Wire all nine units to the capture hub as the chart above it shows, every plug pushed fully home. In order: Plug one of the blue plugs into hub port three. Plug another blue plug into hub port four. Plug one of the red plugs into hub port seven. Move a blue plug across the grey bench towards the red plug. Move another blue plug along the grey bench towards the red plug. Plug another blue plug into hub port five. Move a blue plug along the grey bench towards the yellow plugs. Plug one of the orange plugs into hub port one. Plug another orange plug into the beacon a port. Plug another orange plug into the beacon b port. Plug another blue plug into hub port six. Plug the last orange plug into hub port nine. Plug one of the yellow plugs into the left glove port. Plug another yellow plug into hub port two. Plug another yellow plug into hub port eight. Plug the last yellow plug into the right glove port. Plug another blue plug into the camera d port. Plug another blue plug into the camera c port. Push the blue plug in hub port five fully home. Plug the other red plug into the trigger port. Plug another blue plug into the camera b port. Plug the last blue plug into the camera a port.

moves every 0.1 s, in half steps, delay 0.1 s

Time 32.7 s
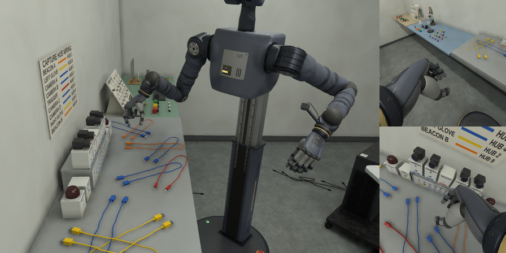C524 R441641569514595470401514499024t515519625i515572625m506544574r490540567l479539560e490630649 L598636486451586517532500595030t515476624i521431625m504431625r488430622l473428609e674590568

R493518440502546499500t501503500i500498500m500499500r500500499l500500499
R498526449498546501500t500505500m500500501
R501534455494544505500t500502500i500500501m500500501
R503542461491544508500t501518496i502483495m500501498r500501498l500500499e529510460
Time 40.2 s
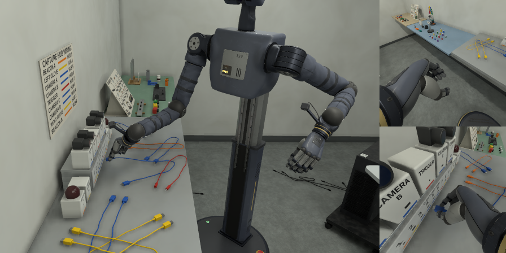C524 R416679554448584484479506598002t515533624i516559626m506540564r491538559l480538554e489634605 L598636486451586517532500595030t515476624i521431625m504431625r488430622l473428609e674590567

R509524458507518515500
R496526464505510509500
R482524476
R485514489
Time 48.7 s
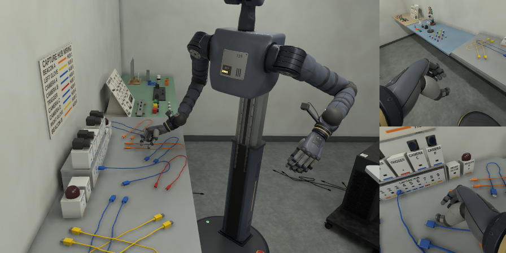C524 R452681595465570438411497546016t515525625i515569626m506544574r490540566l479539559e518613679 L597636486451586517532500595030t515476624i521431625m504431625r488430622l473428609e674590567

R534512481515494487500
R518512484506496492500
R505504493
R500500500500500500500
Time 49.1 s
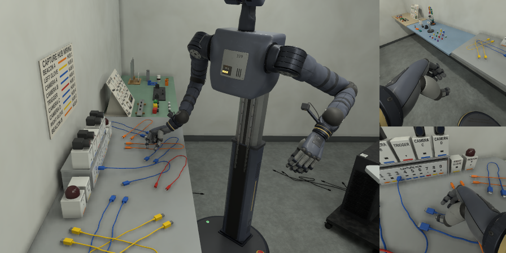C524 R459683593474579444409500542016t515525625i515569626m506544574r490540566l479539559e516613679 L598636486451585517532500595030t515476624i521431625m504431625r488430622l473428609e674590567

hold
hold
R500500500
R497502497
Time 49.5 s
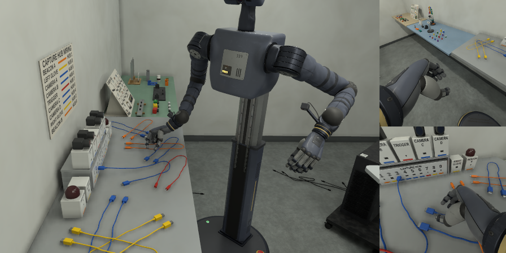C524 R459683593474578444409500542016t515525625i515569626m506544574r490540566l479539559e516613679 L598636486451586517532500595030t515476624i521431625m504431625r488430622l473428609e674590567

R490506485
R484512472
R481518466
R483524467e487530466
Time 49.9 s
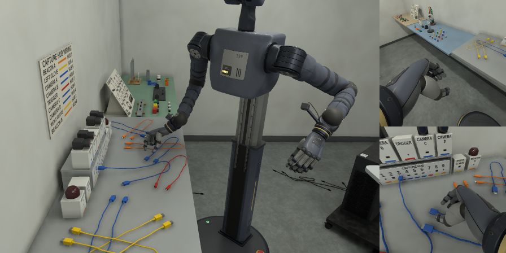C524 R456685589474578444409500542016t515525625i515569626m506544574r490540566l479539559e515616676 L598636486451586517532500595030t515476624i521431625m504431625r488430622l473428609e674590567

R489528478503502500500e489522472
R495526488
R499522496500500500500
R500516500
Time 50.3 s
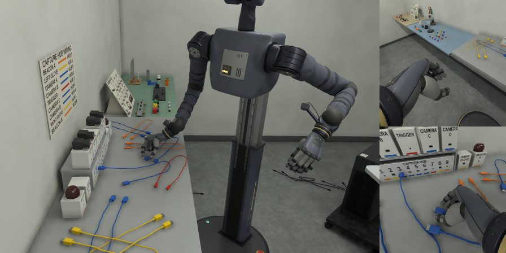C524 R454691584473579445410500543016t515525625i515569626m506544574r490540566l479539559e513621670 L598636486451586517532500595030t515476624i521431625m504431625r488430622l473428609e674590567

R501510502
R500506500
R500506500
Ri500500499
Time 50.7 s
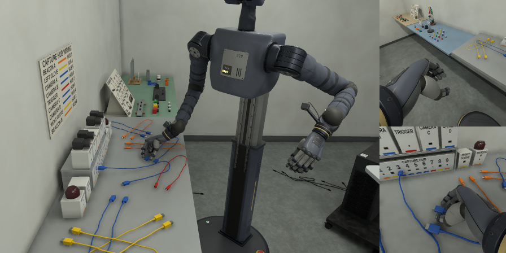C524 R454692585473579444410500543016t515525624i515569626m506544574r490540566l479539559e514622669 L598636486451585517532500595030t515476624i521431625m504431625r488430622l473428609e674590567

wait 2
Rt499503500i500497500
Rt499505500
R497502500i500496500
Rt499505500i500495500
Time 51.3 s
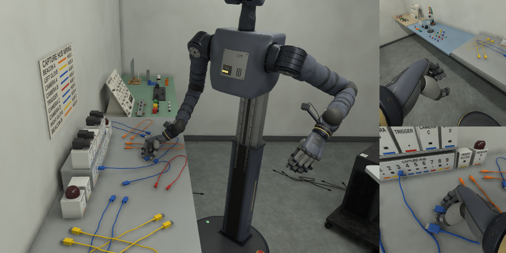C524 R454692585474579444410500543013t516527625i515568625m506544574r490540566l479539559e514622669 L598636486451585517532500595030t515476624i521431625m504431625r488430622l473428609e674590567

Rt499505500
R500502500i500496500
Rt498505500i500495500
Rt498506500i500495500
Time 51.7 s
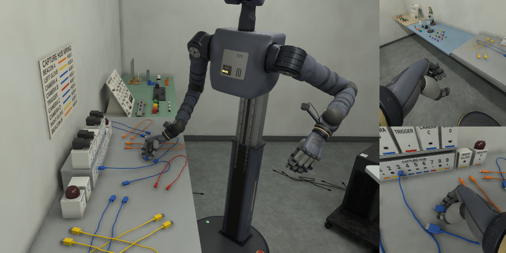C524 R454692585474579444410500543007t517532625i515564626m506544574r490540566l479539559e514622669 L598636486451585517532500595030t515476624i521431625m504431625r488430622l473428609e674590567

Rt499502499i500499499
Rt500516495i502485495m500500499r500500499l500500499
Rt502530486i505471486m500500497r500500497l500500497
Rt504541477i508461478
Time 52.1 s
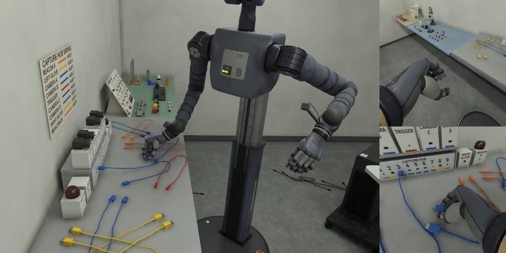C524 R454692584474579444410500543004t517533625i515561625m506544574r490540565l479539559e514622669 L598636486451585517532500595030t515476624i521431625m504431625r488430622l473428609e674590567

Rm500500497r500500497
Rt503537480i506463479m500500497r500500497l501501498
Rt502530486i505469485m500500497l501501498
Rt502529486m500500497r500500497l501501498
Rt501522491i503477490m500500497r500501497l500500498
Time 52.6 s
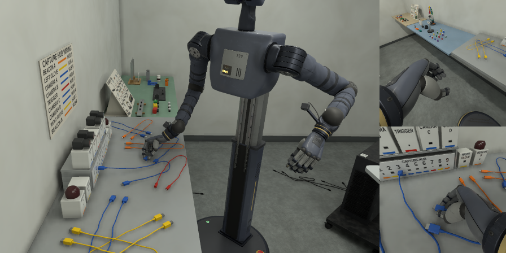C524 R454693584474579444410500543002t517535624i516561625m506544569r490540561l479540555e514622669 L598636486451585517532500595030t515476624i521431625m504431625r488430622l473428609e674590567

Rm500500497l500500498
Rt501521492i504479492m500500497r500501497l500500498
Rt502523491i505477491m499496497r500497500l502498501
Ri504477491
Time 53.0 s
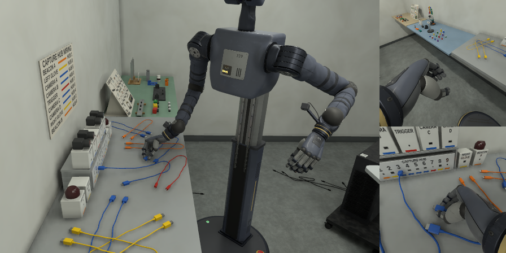C524 R454693584474579444410500543003t516534624i515561625m506544566r490541558l479540553e514622669 L598636486451585517532500595030t515476624i521431625m504431625r488430622l473428609e674590567

hold
Rt503522492
Rt503522491
Ri504477491
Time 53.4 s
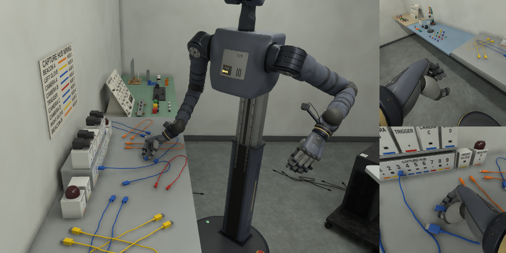C524 R454692584474579444410500543001t516535624i515561625m506540564r490538559l480538554e514622669 L598636486451585517532500595030t515476624i521431625m504431625r488430622l473428609e674590567

hold
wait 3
R500498500
R500494500
R498486501
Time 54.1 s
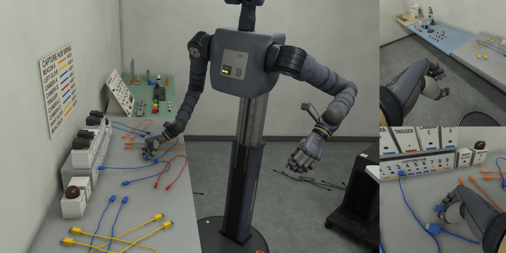C524 R454692585474579445410500543001t516535624i515562625m506540564r490538559l480538554e514622669 L598636486451585517532500595030t515476624i521431625m504431625r488430622l473428609e674590567

R498480501
R491468502502502499500
R480458501503504497500e479492510
R469460500506512495500e475502498
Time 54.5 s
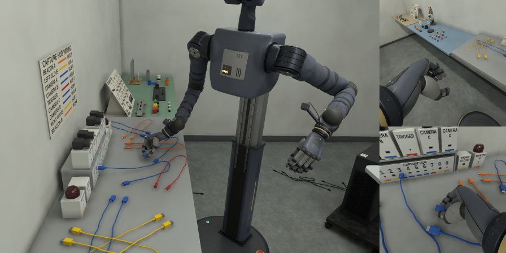C524 R453688585473579445410500543001t516535624i515562625m506540564r490538559l480538554e513621671 L598636486451585517532500595030t515476624i521431625m504431625r488430622l473428609e674590567

R460464500509522489500e476516478
R458468497512528487500
R457472492512528487500
R456478488508530488500
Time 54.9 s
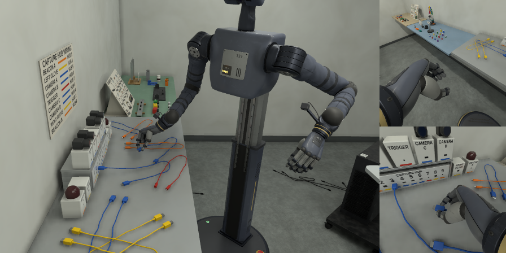C524 R445680585472584455417503556001t516535624i515562625m506540564r490538559l480538554e508624667 L598636486451586517532500595030t515476624i521431625m504431625r488430622l473428609e674590567

R457482484507532489500
R460486481505534493500e479536423
R462490477503534495500e478532422
R465494472500534497500e481528416
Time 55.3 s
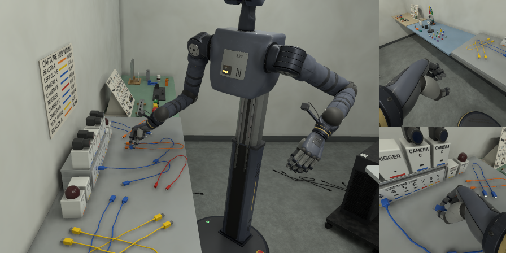C524 R436676582469589466434505575001t516535624i516562625m506540564r490538559l480538554e504632652 L598636486451586517532500595030t515476624i521431625m504431625r488430622l473428609e674590567

R467498468500534503500e484522414
R470502462500534506500e486516412
R475504458499534508500e487512414
R477508457499534511500
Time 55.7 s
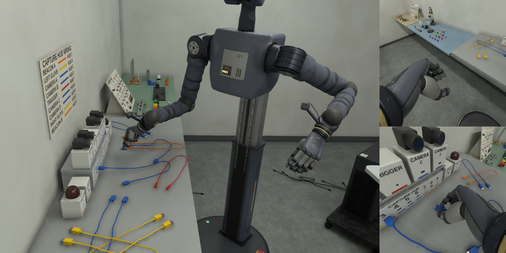C524 R428675576461589475455505589001t516535624i516562625m506540564r490538559l480538554e500637633 L598636486451586517532500595030t515476624i521431625m504431625r488430622l473428609e674590567

R478514453499532514500
R478518450500530516500
R480520449501528517500
R477524448502522514500
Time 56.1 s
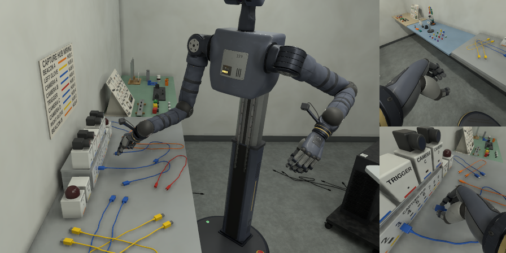C524 R423678566447584486479502598001t516535624i516562625m506540564r490538559l480538554e498637613 L598636486451586517532500595030t515476624i521431625m504431625r488430622l473428609e674590567

R474528451501514510500
R469526463500506506500
R469522479500502503500
R481514493
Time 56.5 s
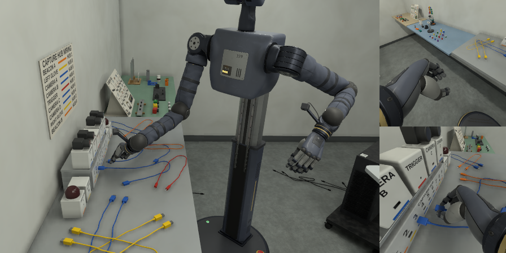C524 R416683555439579494490500600001t516535624i516562625m506540564r490538559l480538554e493633597 L598636486451586517532500595030t515476624i521431625m504431625r488430622l473428609e674590568

hold
hold
R500498500
hold
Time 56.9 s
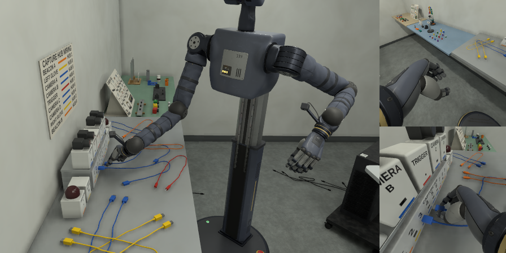C524 R414685555439579494491500600001t516535624i516562625m506540564r490538559l480538554e491632595 L598636486451586517532500595030t515476624i521431625m504431625r488430622l473428609e674590567

hold
hold
hold
hold
hold
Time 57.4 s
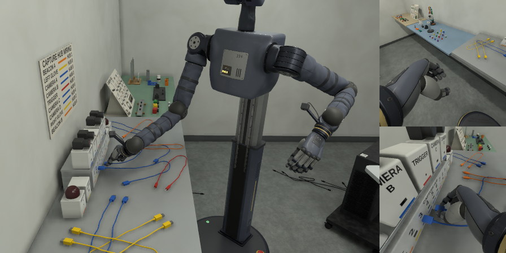C524 R414685554439579494491500600001t516535624i516562626m506540564r490538559l480538554e491632595 L598636486451586517532500595030t515476624i521431625m504431625r488430622l473428609e674590567

hold
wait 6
R492500496496500498500
R483500496492502496500
R485500497
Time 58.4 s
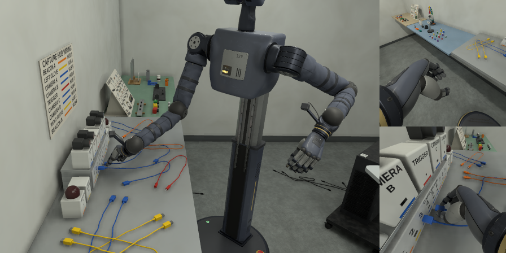C524 R413685554439579493491502600001t516535624i516562626m506540564r490538559l480538554e491632594 L598636486451585517532500595030t515476624i521431625m504431625r488430622l473428609e674590567

R492502499
R492500499
R492498499
R492498499
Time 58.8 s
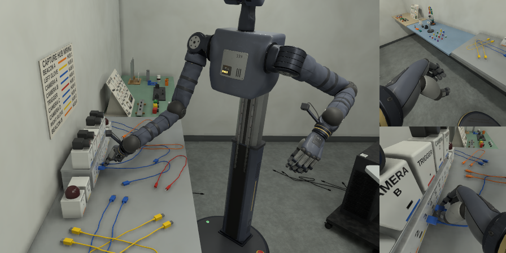C524 R411685554440579492492504600001t516535624i516562626m506540564r490538559l480538554e489631593 L598636486451586517532500595030t515476624i521431625m504431625r488430622l473428609e674590567

R490500498500502500500
R490500498
hold
hold
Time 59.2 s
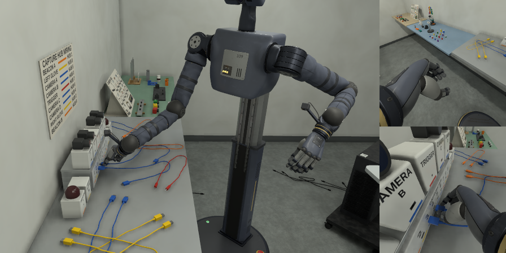C524 R410685553440580492493504600001t515535624i515562626m506540564r490538559l480538554e488630592 L598636486451585517532500595030t515476624i521431625m504431625r488430622l473428609e674590567

R492502499498502501500
R490502498
R488502495500506500500
R484500490500510500500
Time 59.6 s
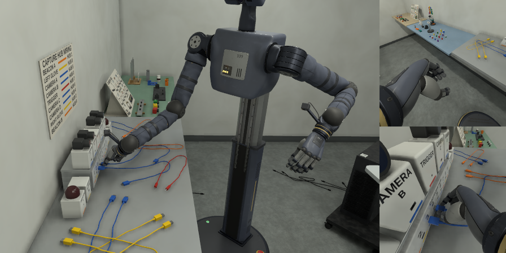C524 R410685553440579493494504600001t515535624i515562626m506540564r490538559l480538554e488630592 L598636486451585517532500595030t515476624i521431625m504431625r488430622l473428609e674590567

R481500490498510501500
R480502488498508501500
R478502490
R478500493498502501500
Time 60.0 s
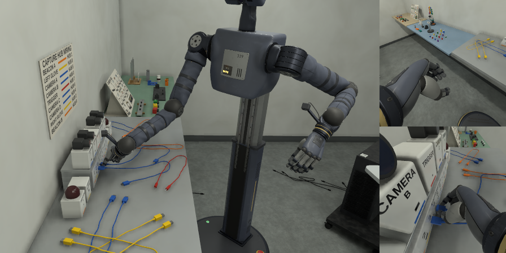C524 R409685553440580498501504600000t514536623i515563626m506540564r490538559l480538554e485627587 L598636486451585517532500595030t515476624i521431625m504431625r488430622l473428609e674590567

R482502494
hold
hold
hold
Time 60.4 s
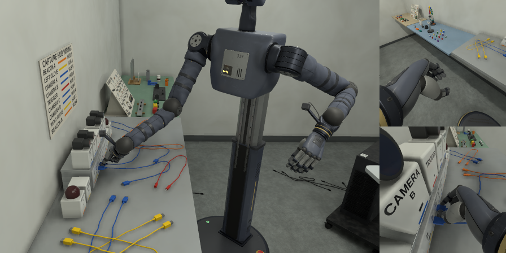C524 R408685552440580499503504600000t513537623i515564626m506540564r490538559l480538554e484625585 L598636486451585517532500595030t515476624i521431625m504431625r488430622l473428609e674590567

R495502497498496501500t503510497i502487497l500500501
R503502497498494501500t500499500i500499500l500500501
R503502497500494500500t500499500i500501500l501500500
R502502499500496500500t500497500i500502500l501500500
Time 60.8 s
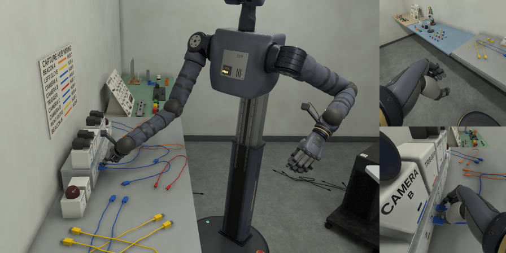C524 R408685552439579497500504600002t513536623i515565626m506540564r490538559l479538554e485627587 L598636486451585517532500595030t515476624i521431625m504431625r488430622l473428609e674590567

R501502502498494501500t500496500i500503499
R501500502500492500500
R501500504500492500500t499496500
R500500506500494500500
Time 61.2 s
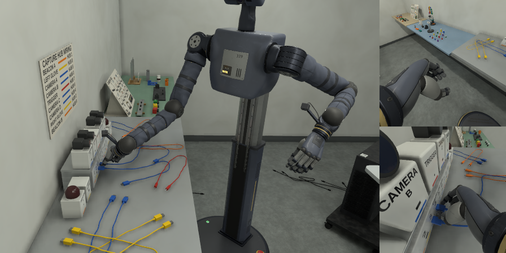C524 R408685552439579494496504600006t514533623i515568626m505540564r490538559l479538554e486628589 L598636486451585517532500595030t515476624i521431625m504431625r488430622l473428609e674590567

R501494504500496500500
R504484502
R514470501t501498500i500499500m500501504r500500502l500500501e506508516
R525460502t501498501i500498500m501502507r500501505l500500503
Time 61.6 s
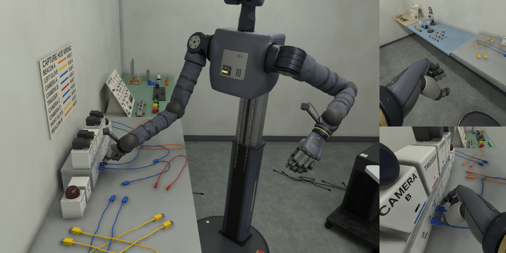C524 R409682553440579492493504600009t513531623i515569625m505540564r490538559l479538554e488630592 L598636486451586517532500595030t515476624i521431625m504431625r488430622l473428609e674590567

R538454504t502497501m501502507
R544456505
R529472504m500501503l500500501
Ri500499500r500501501l500500501
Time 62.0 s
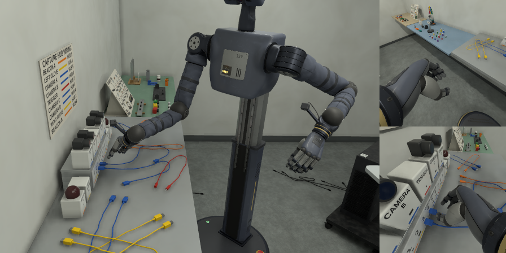C524 R417673554440579492493505600012t515528624i515567626m507542571r490539564l479538557e492633597 L598636486451585517532500595030t515476624i521431625m504431625r488430622l473428609e674590567

Rr500501501
Rm500501502r500501501l500501501
R500500500r500501501
Rr500501502l500501501
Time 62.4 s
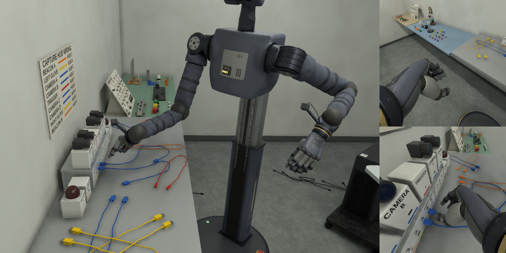C524 R417673554439579492493504600012t515528624i515567626m506542573r490540565l479538558e493633597 L598636486451586517532500595030t515476624i521431625m504431625r488430622l473428609e674590567

Rt500498501i500501500
Rt500490502i499511502
Rt500477502i499525501
Rt500467500i500532499
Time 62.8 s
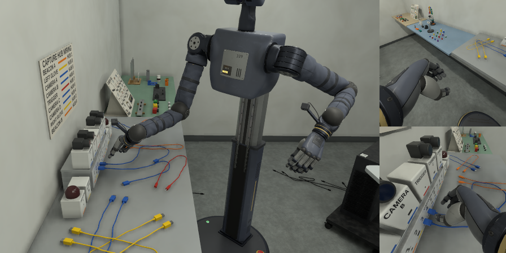C524 R418673554439579492493504600021t515522625i514573627m507543574r490541566l479539559e493633597 L598636486451585517532500595030t515476624i521431625m504431625r488430622l473428609e674590567

Rt500470497i501527496
hold
hold
hold
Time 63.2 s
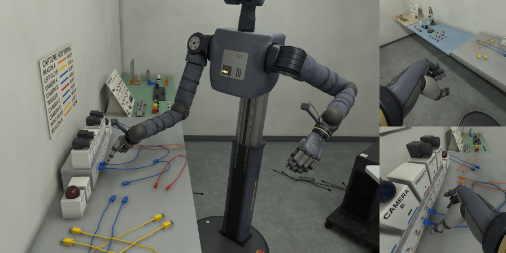C524 R418673554439579492493504600067t514490623i515601625m506543574r490541566l479539559e493633597 L598636486451586517532500595030t515476624i521431625m504431625r488430622l473428609e674590567

hold
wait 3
R512490495502494506500t501509501i500497500
R522484489506486513500t501515501i500489500
R520488486508476522500t500516498
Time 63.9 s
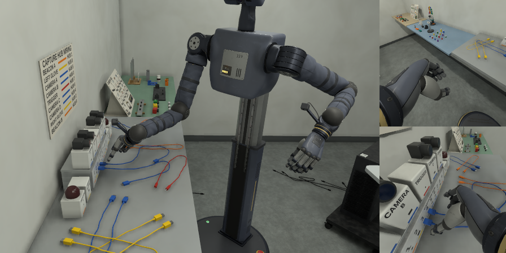C524 R418672553438578492491503600066t515490623i515600626m506543574r490541566l479539559e494634598 L598636486451586517532500595030t515476624i521431625m504431625r488430622l473428609e674590567

R513496484508468528500t500513492
R514504483506462526500t501513483i500493488
R519508482504460523500t501510485i501489482
R524510482501456520500t501511490i501490484e502506567
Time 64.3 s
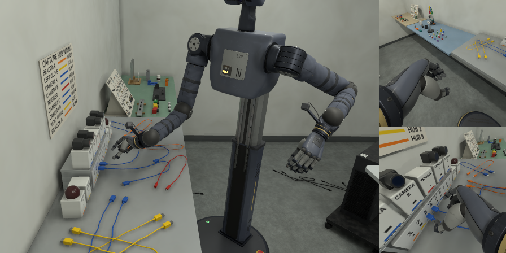C524 R422670549428567480469494595040t516510617i515587624m506543574r490541566l479539559e497636607 L598636486451585517532500595030t515476624i521431625m504431625r488430622l473428609e674590567

R531512484500454516500t500511497i501490492e498504572
R540514485501452507500t501511499i501489498e500500574
R548514485501452502500t500503500i501489500e498496572
R556516486503452495500i501495500e496494569
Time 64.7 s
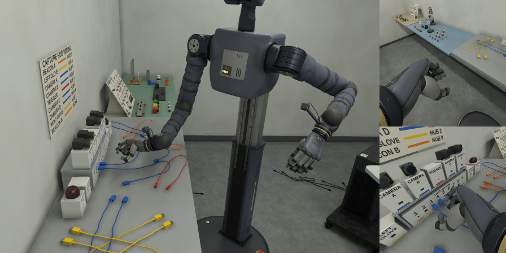C524 R429672545432559456439488578019t517524607i517573608m506543574r490541566l479539559e498637622 L598636486451585517532500595030t515476624i521431625m504431625r488430622l473428609e674590567

R562518487506452492500i500497500e495492565
R568518487508454488500e491488557
R572518489513456484500t500503500e488486547
R575518489517458483500t500502499i500498499e487488537
